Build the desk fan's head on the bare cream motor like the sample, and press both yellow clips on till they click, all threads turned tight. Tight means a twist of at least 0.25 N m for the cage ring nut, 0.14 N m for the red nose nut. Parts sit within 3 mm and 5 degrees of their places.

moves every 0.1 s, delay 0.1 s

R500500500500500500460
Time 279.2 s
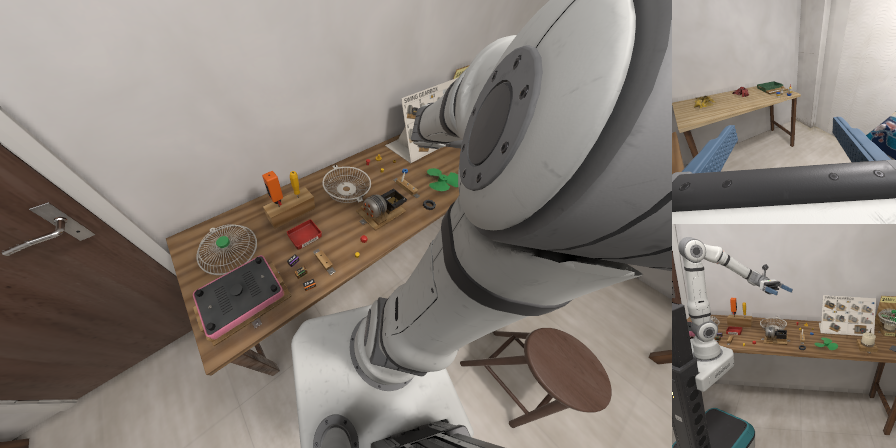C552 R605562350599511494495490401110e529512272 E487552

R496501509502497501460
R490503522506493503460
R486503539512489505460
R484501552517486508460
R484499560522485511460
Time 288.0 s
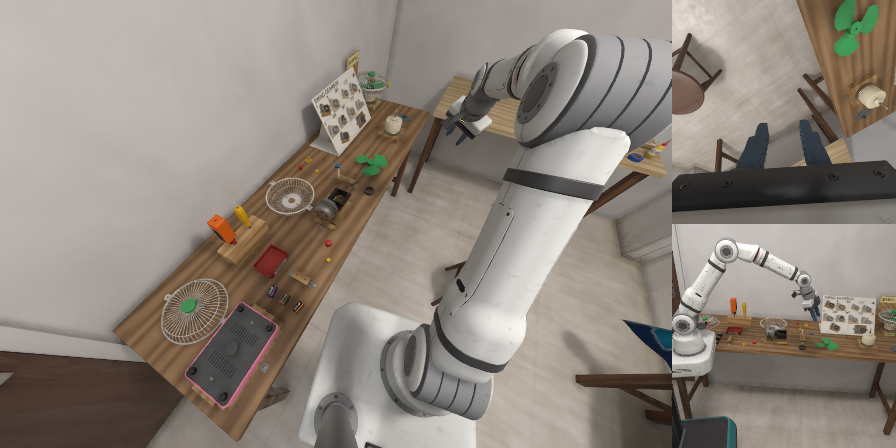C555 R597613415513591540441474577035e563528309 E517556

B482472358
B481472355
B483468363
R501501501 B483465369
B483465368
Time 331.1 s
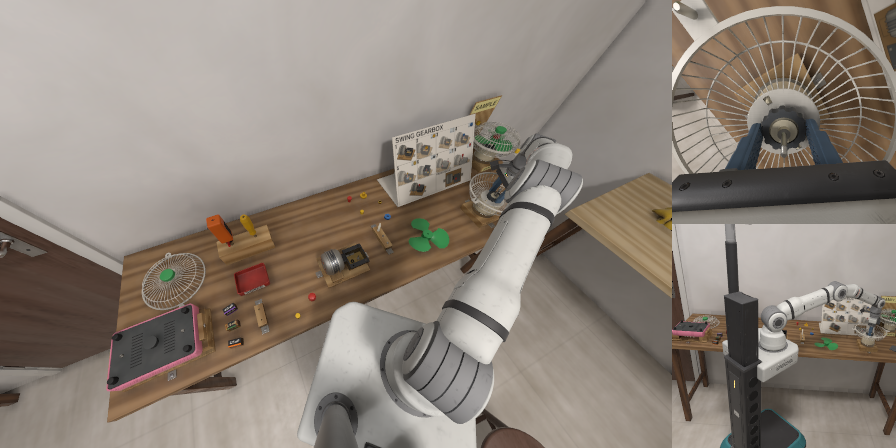C555 R659671402500600500513500599049e605584331 E517556

R498500500500558500500
R498500500500558500500
R498500501500558500500
R498500501500558500500
R498500501500557500500
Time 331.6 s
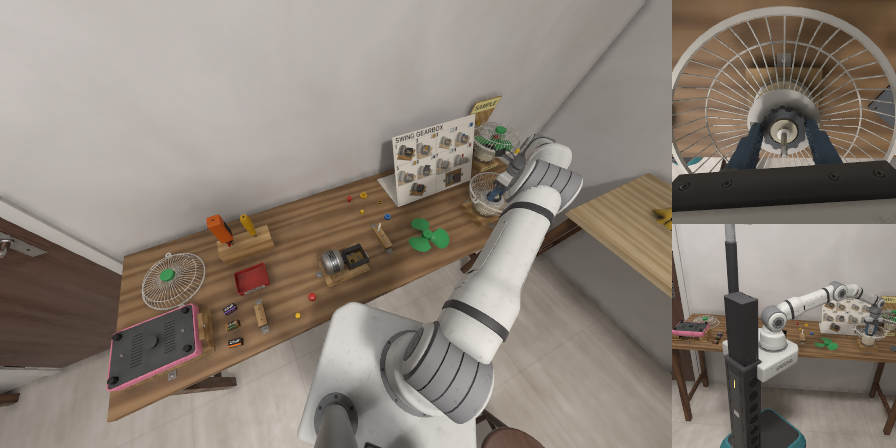C555 R659671402500600500592500540049e605584332 E517556

R498500501500557500500
R499500501500554500500
R499500501500535500500
R499500501500514500500
hold
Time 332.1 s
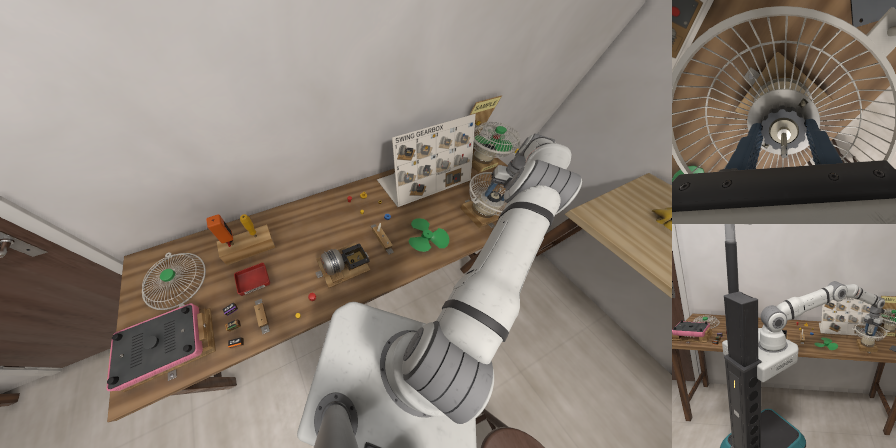C555 R659671402500600500592500461049e605585332 E517556

hold
R499499501501500500513
hold
hold
hold
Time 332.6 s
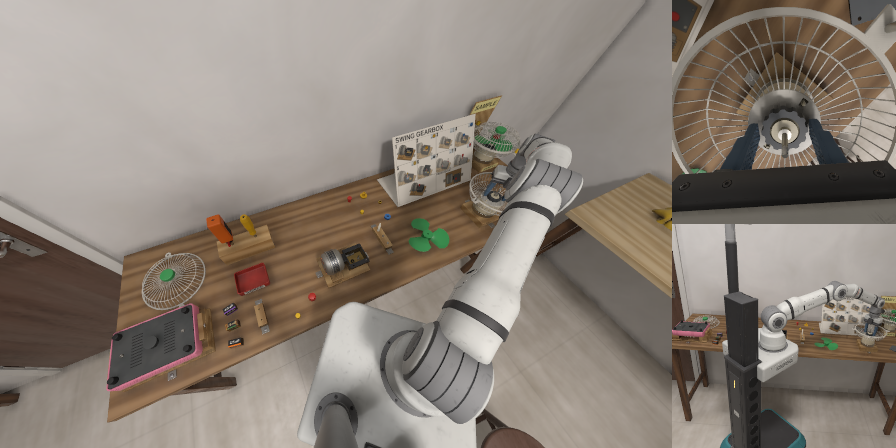C555 R659671402500600500591500460061e605584331 E517556

R500500500500496500500
R500500500500477500500
R500500500499457500500
R500499499500446500500
R500499500500444500500
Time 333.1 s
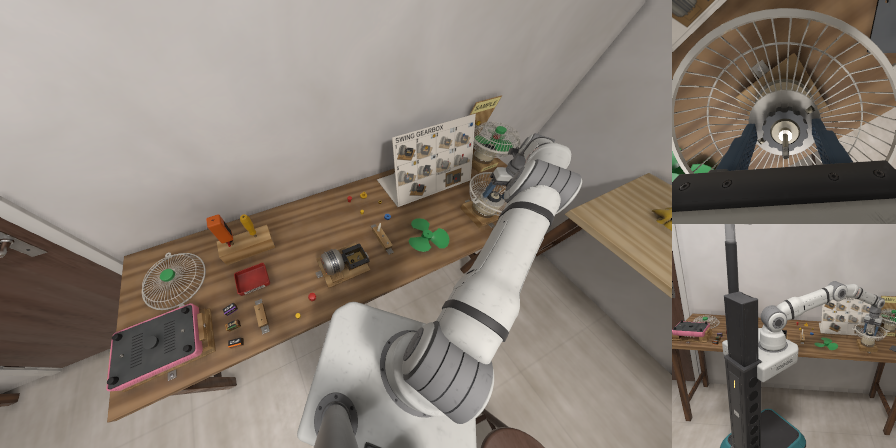C555 R659671402500600500600500499062e605584332 E517556

R500499500500443500500
R500500500500443500500
R500500500500443500500
R500499499500444500500
R500499499500444500500
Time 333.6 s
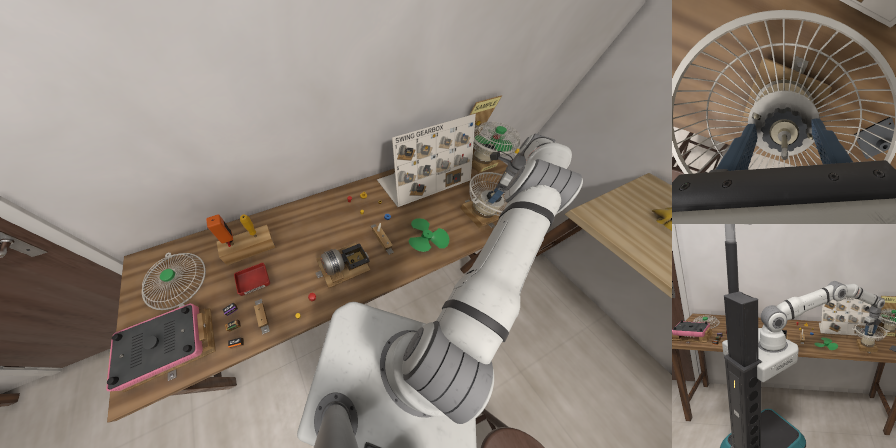C555 R659671402500600500554500584062e605584332 E517556

R500500500500443500500
R500500500500443500500
R500500500499443500500
R500499500500444500500
R500500500500444500500
